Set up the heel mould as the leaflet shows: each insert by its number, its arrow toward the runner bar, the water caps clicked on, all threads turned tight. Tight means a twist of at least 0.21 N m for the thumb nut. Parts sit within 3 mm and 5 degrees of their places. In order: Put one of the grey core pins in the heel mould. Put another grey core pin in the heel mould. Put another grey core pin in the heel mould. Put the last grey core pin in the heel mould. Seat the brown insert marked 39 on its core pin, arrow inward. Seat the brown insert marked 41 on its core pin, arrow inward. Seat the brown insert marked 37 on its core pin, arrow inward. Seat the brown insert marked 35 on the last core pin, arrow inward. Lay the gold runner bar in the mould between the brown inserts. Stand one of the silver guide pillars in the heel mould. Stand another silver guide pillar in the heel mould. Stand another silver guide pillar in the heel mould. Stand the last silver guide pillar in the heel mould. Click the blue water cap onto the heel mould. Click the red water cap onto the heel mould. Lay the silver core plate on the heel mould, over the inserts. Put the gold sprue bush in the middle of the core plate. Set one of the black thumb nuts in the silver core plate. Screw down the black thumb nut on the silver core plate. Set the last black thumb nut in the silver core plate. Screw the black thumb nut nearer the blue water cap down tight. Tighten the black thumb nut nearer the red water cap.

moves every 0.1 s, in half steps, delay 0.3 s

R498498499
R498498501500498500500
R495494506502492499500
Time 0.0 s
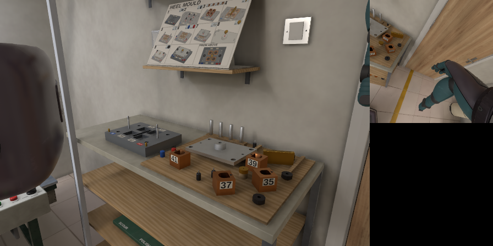C517 R556506316500600500579500561096t515488623i521606624m504606625r487607622l472604602e481387306

R494484516504482501500e496496480
R489474526506472500500e492492467
R483462534506460500500e484490455
R477452534504452501500e479488452
R473446529502448499500e473488452
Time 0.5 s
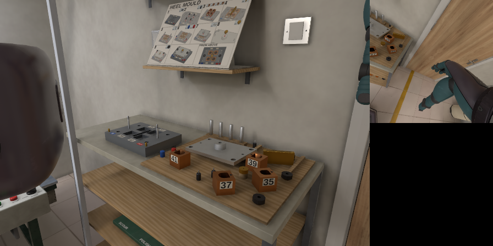C517 R555505317500600501577500564096t515488623i521606624m504606625r487607622l472604602e480387306

R472444519499450498500e472488456
R473450508495456497500e473490464
R478460502496466499500e477494473
R485474498496478499500
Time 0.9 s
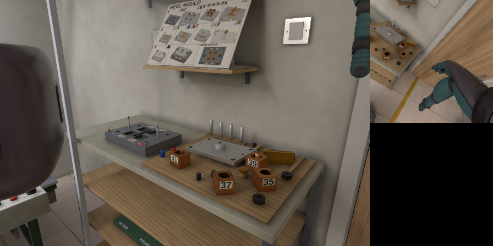C517 R552498322499600503559498581096t515488623i521606624m504606625r487607622l472604602e478385298

hold
hold
hold
hold
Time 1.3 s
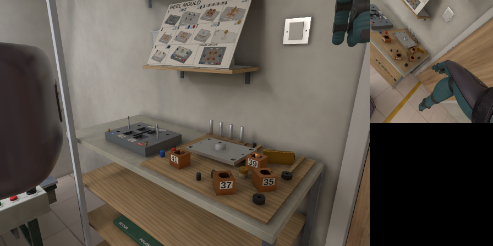C517 R549492324500600501541500591096t515488623i521606624m504606625r487607622l472604602e474384293

hold
hold
R498498499
hold
R497498497
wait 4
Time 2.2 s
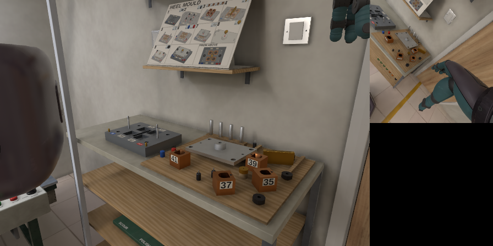C517 R548491323500600500539500592096t515488623i521606624m504606625r487607622l472604602e473384293

B502506500
B506515500
B511526500
B515536500
B519544500
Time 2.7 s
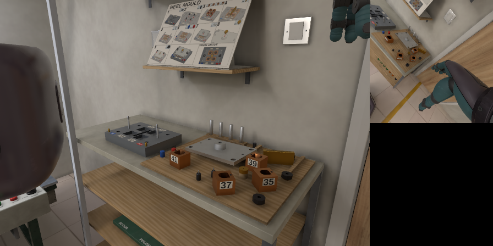C517 R548491323500600500539500592096t515488623i521606624m504606625r487607622l472604602e473384294

B522551500
B524556500
B525560500
B526563500
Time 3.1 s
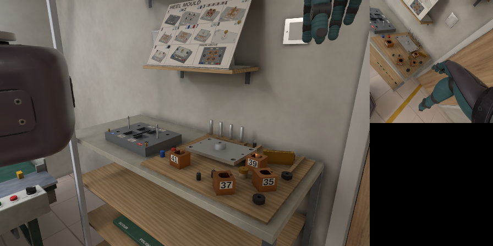C517 R544491338500600500539500592096t515488623i521606624m504606625r487607622l472604602e469384308

B526563499
B526562499
B524558500
B522554500
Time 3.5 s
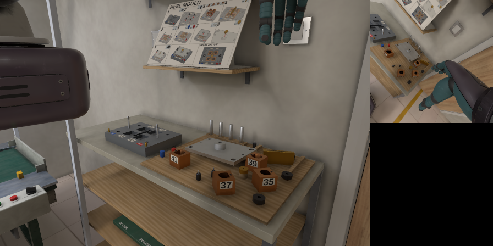C517 R537491365500600500539500592096t515488623i521606624m504606625r487607622l472604602e462384335

B520547500
B517540500
B513531500
B509521500
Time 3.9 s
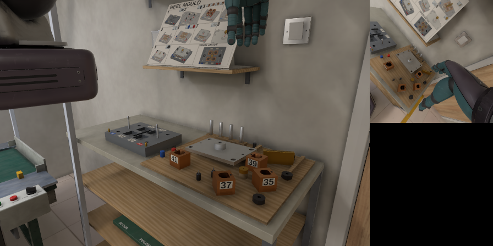C517 R530491391500600500539500592096t515488623i521606624m504606625r487607622l472604602e455384361

B504511500
hold
hold
hold
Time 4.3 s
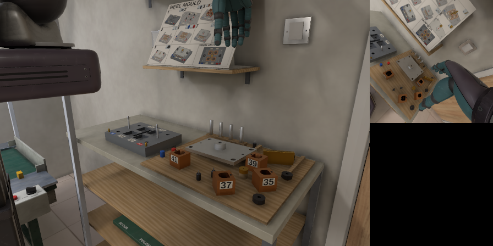C517 R526491406500600500539500592096t515488623i521606624m504606625r487607622l472604602e451384375

R499500502
hold
hold
hold
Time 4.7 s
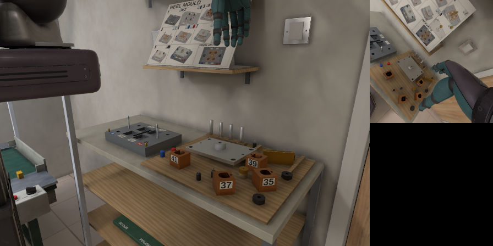C517 R526491406500600500539500592096t515488623i521606624m504606625r487607622l472604602e450384376

hold
Rm500498500
Ri498500500m500481499r500489501l500498501
Ri496500500m500456485r500458494l502476507
Ri495500500m502444462r502436467l506446496
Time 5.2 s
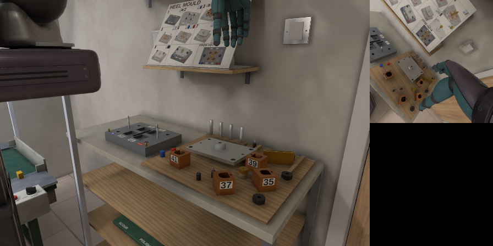C517 R526491406500600500539500592096t515488623i521606624m504606625r487607622l472604602e450384376

Rm502457456r503448447l507438468
Ri498500500m502481468r502475453l504461454
Rl501488464
Rm500499494r500500493l500500483
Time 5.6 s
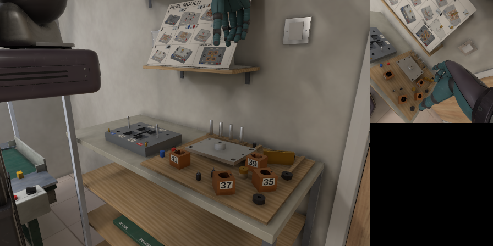C517 R526491406500600500539500592076t515488623i517605624m505553601r488551604l476564606e450384376

Rt500501500i499499500m500500495r500501497l501500495
R496510499t500511501i499489501l501500497
R490528501500502500500t500512501
R482560503500504500500t500515501i500485501
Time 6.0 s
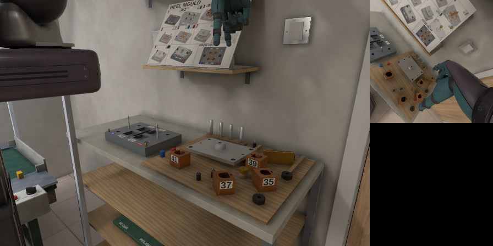C517 R526491406500600500539500592072t515488623i516605624m506543577r490540568l478539562e450384376

R479594506500506500500t500513500i500487500
R475622507500506500500t499513500i500487500
R475636506500508500500t500513500i500488500
R473640506500508500500t500512500i500488500
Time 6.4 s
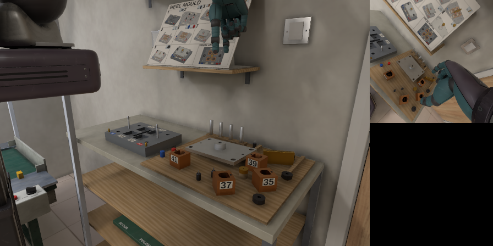C517 R524497407500600500540500592050t515502624i515591625m506544574r490540566l479539560e452384376

R472640504500508500500t500510500i500488500
R470640505500508500500t500509500i500489500
R472640504t500509500i500495500
R473640506499506498500t500501500i500498500
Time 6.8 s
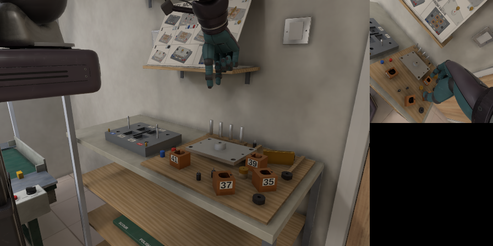C517 R521518408500600500544500590027t515517624i515575625m506544574r490540566l479539560e467389376

R473642506499506498500t501508498i501489497m500500499r500500499l500500499
R473642506499508498500t500503500i500497500m500500501r500499500
R475640506498508499500t501511497i501490497m500500499r500500499l500500498
R478628504t502521494i503483494m500500497r500500497l501500497
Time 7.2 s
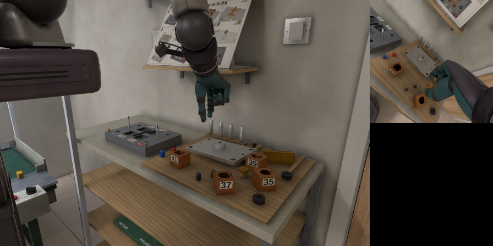C517 R516541410499600501547500588016t515525624i515568625m506543574r490540566l479539560e488401375

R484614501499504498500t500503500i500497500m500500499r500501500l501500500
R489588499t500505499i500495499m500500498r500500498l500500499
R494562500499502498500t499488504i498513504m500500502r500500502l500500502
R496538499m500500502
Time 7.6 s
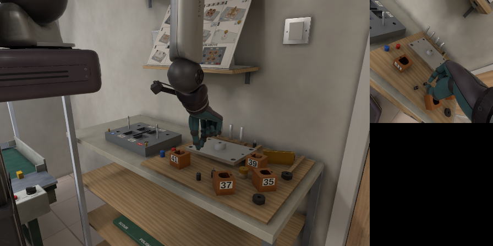C517 R513563411499600500550500586000t516540621i517552621m506543572r490540564l479539558e505422382

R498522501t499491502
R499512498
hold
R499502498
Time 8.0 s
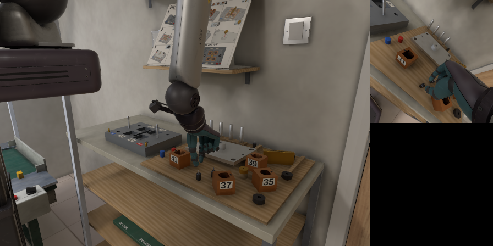C517 R512574411500600500551500586008t515530624i516563625m506543574r490540566l479539559e512434386

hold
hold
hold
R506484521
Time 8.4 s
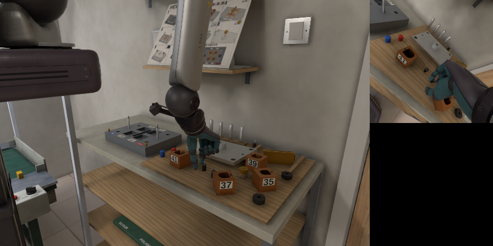C517 R512575411500600500551500586011t515529624i515565625m506543574r490540566l479539559e512436386

R516470545
R524470572
R527484582
R521504565
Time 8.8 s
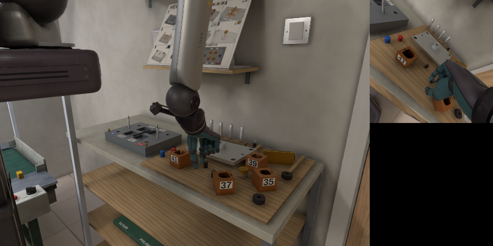C517 R512574412500600500551500586011t515529624i515565625m506543574r490540566l479539559e512436386

R512518540
R505520515
R501516504
R500510500
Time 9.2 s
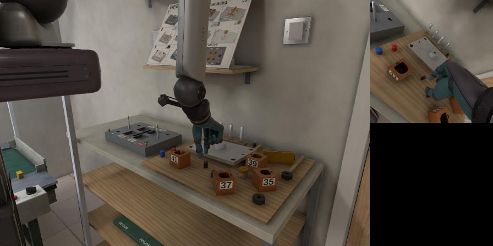C517 R516572424500600500551500586011t515529624i515565625m506543574r490540566l479539559e509432393

hold
hold
hold
hold
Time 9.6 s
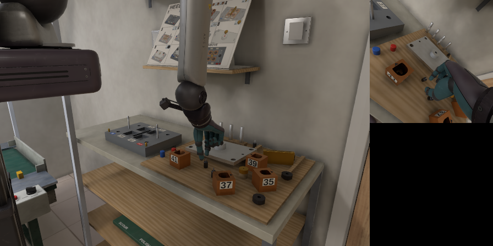C517 R517575425500600500551500586011t515529624i515565625m506543574r490540566l479539559e510435395

R503484510
R506470521
R509478529
R508496527
R506512519
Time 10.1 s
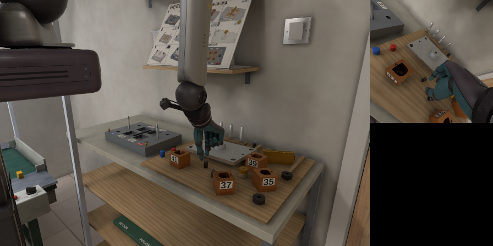C517 R517574426500600500551500586011t515529624i515565625m506543574r490540566l479539559e510435395

R503516510
R501514502
hold
R499506498
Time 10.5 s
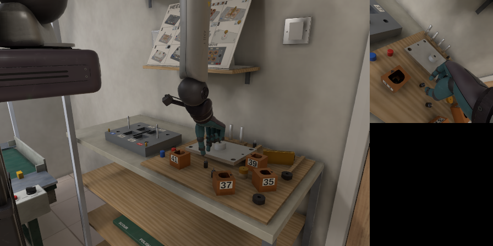C517 R518573430500600500551500586011t515529624i515565625m506543574r490540566l479539559e509433397

hold
hold
hold
hold
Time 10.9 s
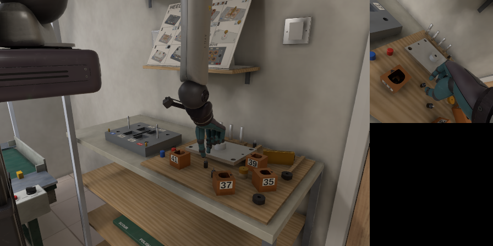C517 R519575430500600500551500586011t515529624i515565625m506543574r490540566l479539559e509435398

R498520499
R498542499
R498552499
R498546501501500498500
R498528501
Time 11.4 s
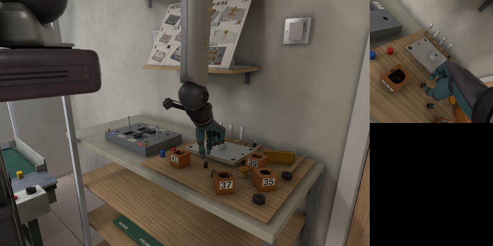C517 R518576430500600500551500586011t515529624i515565625m506543574r490540566l479539559e510436398

R498514499
hold
hold
hold
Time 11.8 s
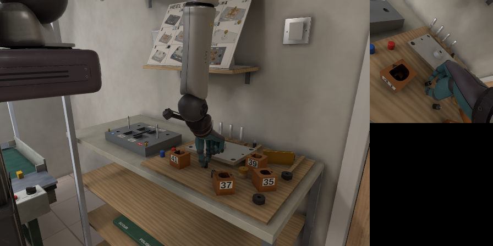C517 R518583430500600500551500586011t515529624i515565625m506543574r490540566l479539559e512444400

Rt500505500i500495500
hold
Ri500495500
Rt500504500i500494500
Rt500504500i501494500
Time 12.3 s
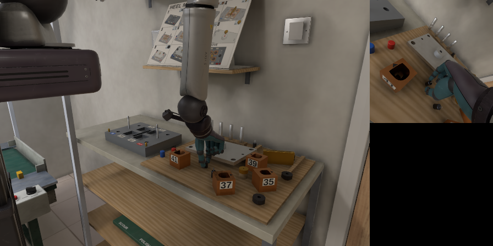C517 R518584430501600500551499586008t515531624i515563626m506543574r490540566l479539559e512445400

Rt500501500i500498499
Rt501506498i501493497m500500499r500500499l500500499
Rt501511496i502489495m500500497r500500497l500500497
Rt501515495i502486495l501500497
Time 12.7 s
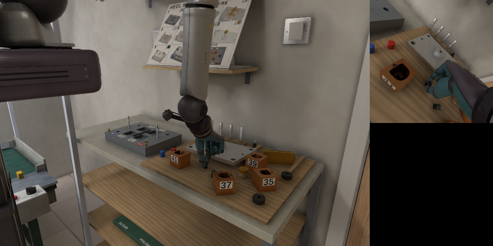C517 R518584430501600500551499586003t515533625i516559626m506543574r490540566l479539559e512445400

Rt501514495m500500497r500500497
Rt501514495m500500497r500500497l501501498
Rm500500497l501501498
Rm500500497r500500497l500500498
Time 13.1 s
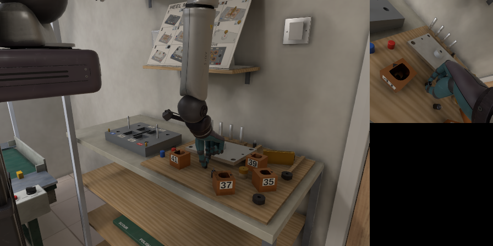C517 R518584430501600500551499586001t515534624i516558625m506544572r490540563l479539557e512445400

Rm500500497r500500497l500500498
hold
R496482501m500500497r500501497l500501498
R492452509500498500500
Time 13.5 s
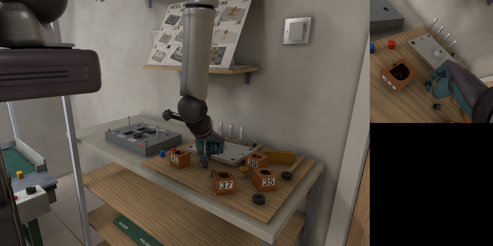C517 R518584430501600500551499586001t515535624i516558625m506544568r490540560l479540554e512445400

R475430528500494500500m500500497l500501498
R452424556500488500500
R430432581500482500500m500501498r500501499l500501499
R417442600500478500500
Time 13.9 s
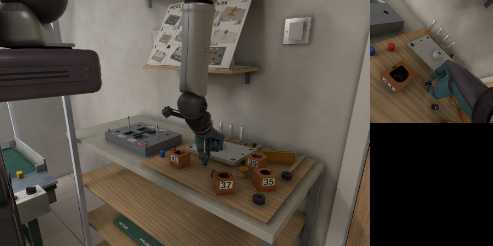C517 R518580431501600500551499586001t515535624i516558625m506544565r490541557l478541552e511442400

R411450608500476500500
R408454611502474499500r499502499
R407458609502474499500
R408460611502474501500
